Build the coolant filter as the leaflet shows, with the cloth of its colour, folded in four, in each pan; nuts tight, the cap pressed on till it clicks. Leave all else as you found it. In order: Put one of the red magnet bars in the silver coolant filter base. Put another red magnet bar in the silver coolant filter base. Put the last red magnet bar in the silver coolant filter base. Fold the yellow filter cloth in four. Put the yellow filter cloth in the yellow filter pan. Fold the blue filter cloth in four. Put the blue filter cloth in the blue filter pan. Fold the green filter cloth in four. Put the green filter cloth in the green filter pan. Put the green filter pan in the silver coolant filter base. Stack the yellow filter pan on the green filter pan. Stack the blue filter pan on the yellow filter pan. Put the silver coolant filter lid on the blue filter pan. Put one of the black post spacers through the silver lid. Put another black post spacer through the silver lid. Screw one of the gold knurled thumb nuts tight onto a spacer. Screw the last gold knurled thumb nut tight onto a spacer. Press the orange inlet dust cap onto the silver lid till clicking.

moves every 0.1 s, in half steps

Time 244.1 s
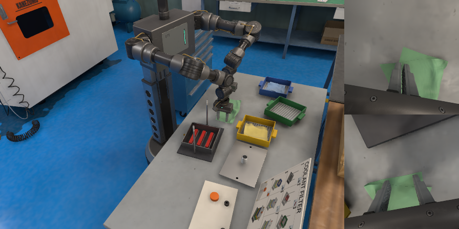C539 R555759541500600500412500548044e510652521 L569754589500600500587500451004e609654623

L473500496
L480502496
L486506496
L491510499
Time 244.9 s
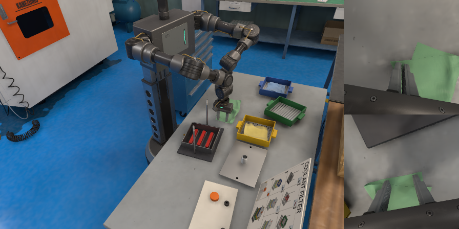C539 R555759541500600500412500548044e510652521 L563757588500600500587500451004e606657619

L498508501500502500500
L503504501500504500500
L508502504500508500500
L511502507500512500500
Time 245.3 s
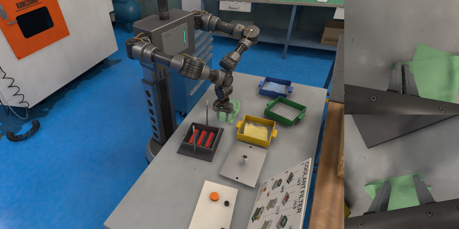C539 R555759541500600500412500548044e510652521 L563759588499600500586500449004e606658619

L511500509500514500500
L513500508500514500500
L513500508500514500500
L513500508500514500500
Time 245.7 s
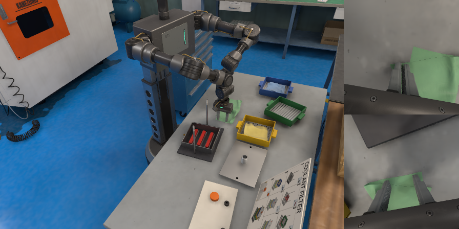C539 R555759541500600500412500548044e510652521 L566759590500600500580500440004e608658622

L513500508500516500500
L515500508500514500500
L515500508500514500500
L514498506500512500500
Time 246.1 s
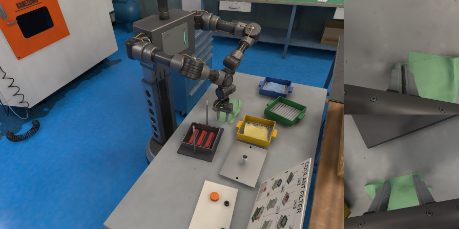C539 R555759541500600500412500548044e510652521 L569759592499600500574500432004e609657625

L514498506500512500500
L516500505499512498500
L516500505499512498500
L514500504500510500500
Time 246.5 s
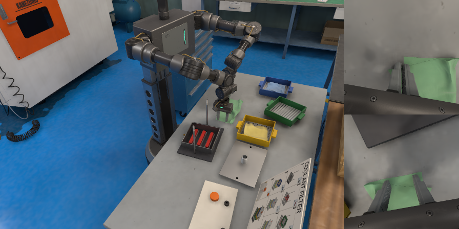C539 R555759541500600500412500548044e510652521 L572759593500600500567500426004e611656627

L514500504500510500500
L511500503500508500500
L509498501
hold
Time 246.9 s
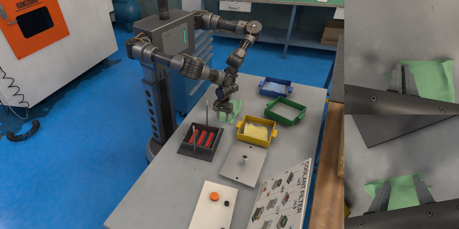C539 R555759541500600500412500548044e510652521 L574758594500600500563500423004e612655629

L500500500
hold
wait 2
L498490501
L497482499
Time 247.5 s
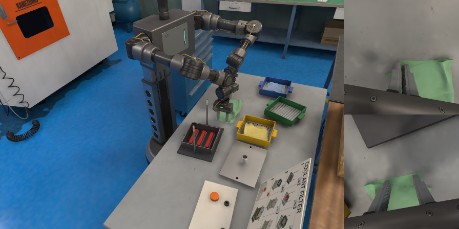C539 R555759541500600500412500548044e510652521 L574758594500600500563500423004e612655629

L494478496e496478489
L489480493500500500506
L487484492500494500500
L484490488500490500513
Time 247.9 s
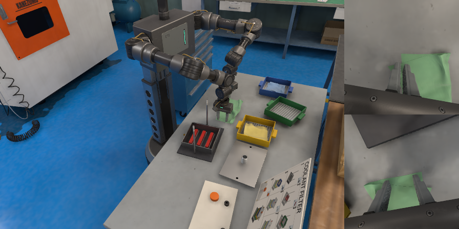C539 R555759541500600500412500548044e510652521 L572753593500600500565500424014e611651627

L482494489500486500500
L482496489500486500505
L484498490500486500500
L488498489500488500504
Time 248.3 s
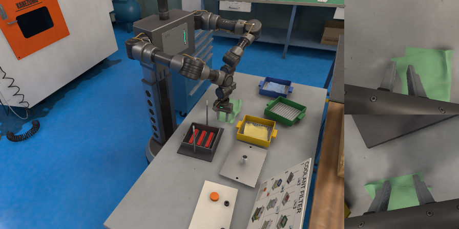C539 R555759541500600500412500548044e510652521 L569753591500600500572500430022e609652623

L491500492500490500500
L492500494501492502500
hold
hold
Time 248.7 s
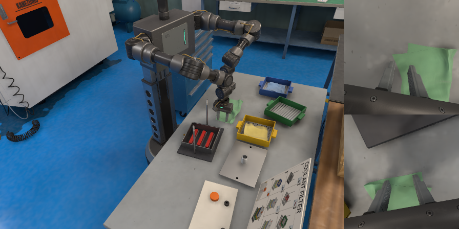C539 R555759541500600500412500548044e510652521 L567753589499600500575500434026e608652622

hold
L500500500500496500500
L500500500500490500500
L500500500500486500500
L501500502502484499500
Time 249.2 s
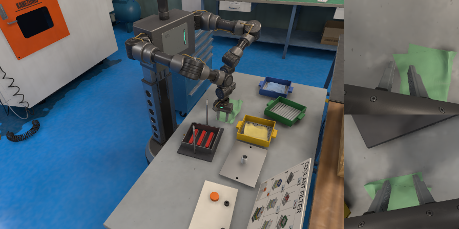C539 R555759541500600500412500548044e510652521 L567753589499600500578500438026e609652622

L501500502502480499500
L500502500500476500500
L500502500500474500500
L501502502500472500500
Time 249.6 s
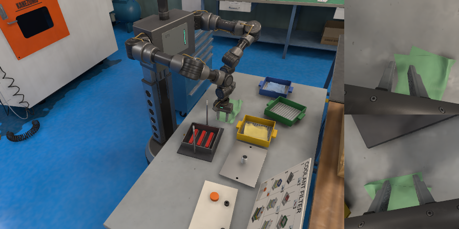C539 R555759541500600500412500548044e510652521 L567753590500600500588501453026e609653622

L501502502500472500500
L503504501500474500500
L502504499500476500500
L500506500500480500500
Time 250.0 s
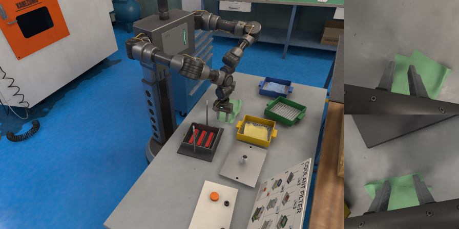C539 R555759541500600500412500548044e510652521 L568753590500600500595501468026e609655623

L500506500499484498500e499502498
L500508500499488498500
L500510500500490500500
L501514502
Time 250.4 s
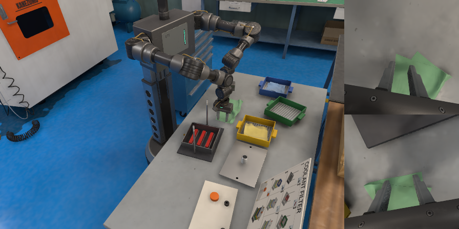C539 R555759541500600500412500548044e510652521 L568755590500600500598500479026e609656623

L500514500
L500512500
L500512500
L500510500
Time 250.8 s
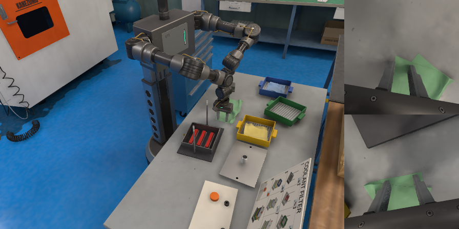C539 R555759541500600499412500548044e510652521 L568758590500600500598500481026e608658623

L500508500
hold
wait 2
L500500500500500500495
L501500502500500500491
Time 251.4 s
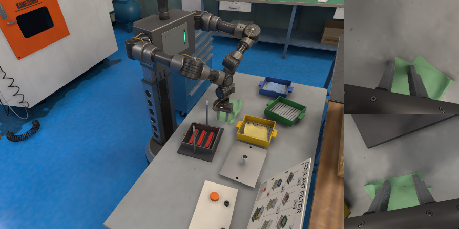C539 R555759541500600500412500548044e510652521 L568759590500600500598500481026e608659623

hold
L501500502500500500487
L501500502
L501500502500500500493
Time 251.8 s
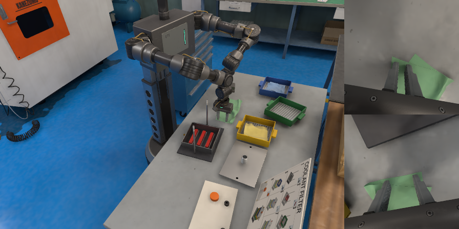C539 R555759541500600500412500548044e510652521 L568759591500600500598500481006e609659624

L501500502500500500487
L501500502
hold
hold
hold
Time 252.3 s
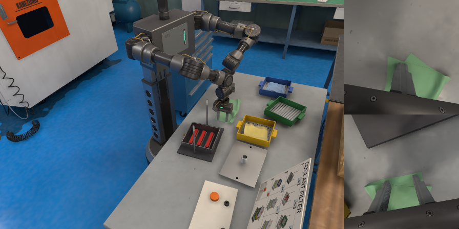C539 R555759541500600500412500548044e510652521 L568759591500600500598500481000e609659624

L503494501
L504488501
L508484499
L508484499
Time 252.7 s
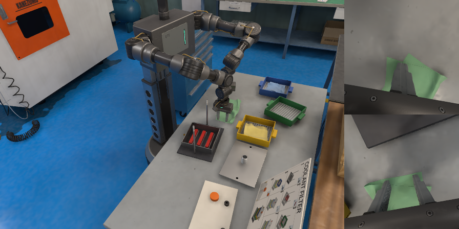C539 R555759541500600499412500548044e510652521 L569757591500600500598500481000e609657625

L511484501
L513486502
L517486501500504500500
L519488500500508500500
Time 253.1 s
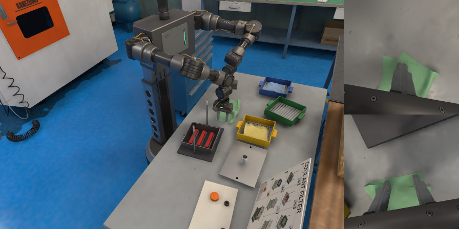C539 R555759541500600500412500548044e510652521 L572753591500600500598500479000e611655627

L519488500500512500500
L516490499500516500500e504482505
L515492500500518500500
L513496500500520500500
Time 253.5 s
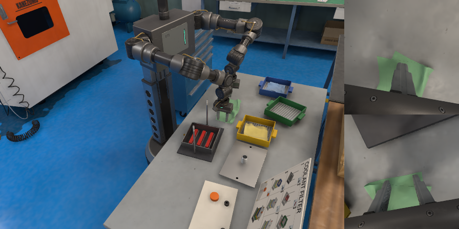C539 R555759541500600500412500548044e510652521 L575751592500600500595500468000e612651629

L511496501500520500500
L508498499500518500500
L506498500500516500500
L504500499500514500500
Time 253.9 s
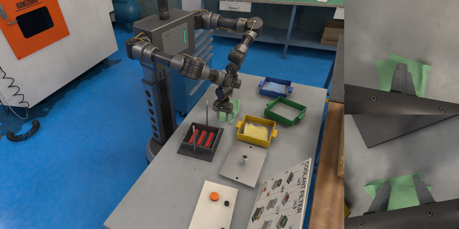C539 R555759541500600499412500548044e510652521 L577751592500600500590500456000e612650630

L502500499500510500500
L500500500500508500500
hold
hold
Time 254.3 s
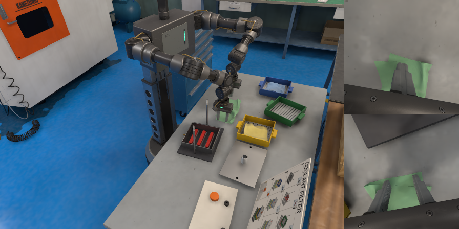C539 R555759541500600499412500548044e510652521 L577751592500600500587500451000e613650630

hold
R500488500 L508498493500494500520
R502474499 L516496484500490500533
R509472495 L524496476500484500500
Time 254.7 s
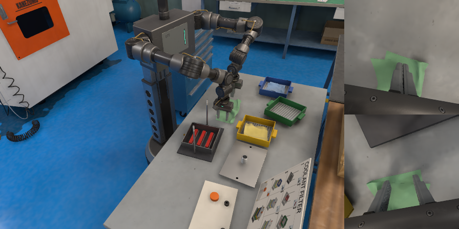C539 R555756541500600499412500548044e510650521 L579751590500600500589500455000e613650630

R517480493502502499500 L527498472500482500537
R528490489502506499500 L527502474500482500500
R537496484500510500497 L528504476500484500510
R541500483500512500500 L526508477500486500500
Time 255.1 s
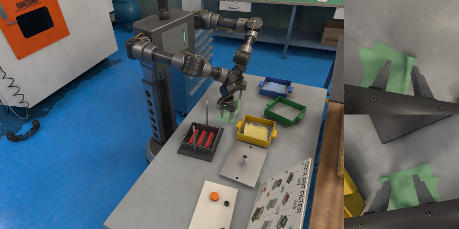C539 R560754538500600500414500552044e511649523 L584751585500600500594500466039e612650629

R541500485500512500500 L523508480500488500500
R534500487498510501500 L518510486500490500500
R526500490498508501500 L513512489500492500500e495504491
R515504493e502518512 L506514494
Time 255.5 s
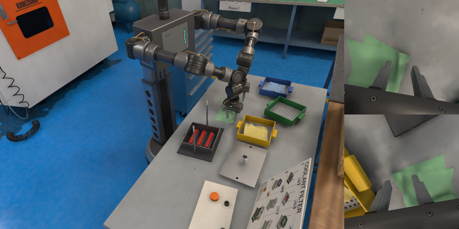C539 R568754535499600500419500558041e515652529 L589753581499600500597501474039e611652628

R505506496e496518501 L501514497
R499512498e496518499 L500514500
R501510497 L500510500
R499514503 L499512503
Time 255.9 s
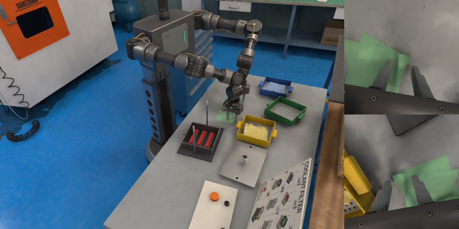C539 R568756535500600500419500558041e515655530 L589756581499600500597501474039e611653627

R501512502 L501512502
R500514500 L500512500
R500514500 L499512498
hold
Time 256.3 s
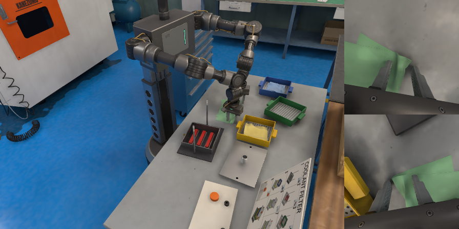C539 R568759535500600500419500558041e515658531 L589758581500600500597500474039e611655627

R500502500
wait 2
R498502501500500500494 L501500502500500500496
R497502499500500500488 L501500502500500500490
hold
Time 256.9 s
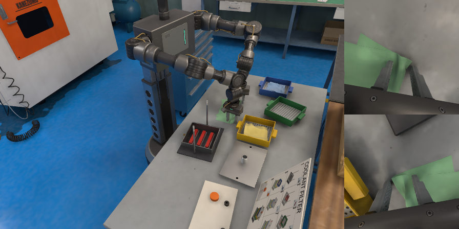C539 R568759535500600500419500558041e515658531 L589758581500600500597500474035e611656627

R500502500500500500483 L499500498500500500495
L500500500
R500502500499500498477 L498500501500500500494
hold
